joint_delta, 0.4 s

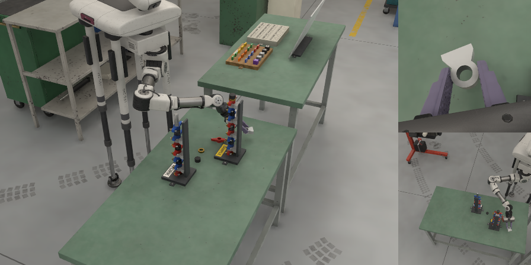R joints 53 92 -100 121 -123 43 43, 767 155 69, 54 46 -71, 65 -76 0, 33. Torso joints 524. Base. Camera 1991 -1237 1354, -61 54 -58, 67 74 -2

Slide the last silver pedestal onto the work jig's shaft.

R600560597618523608629469 B500500500
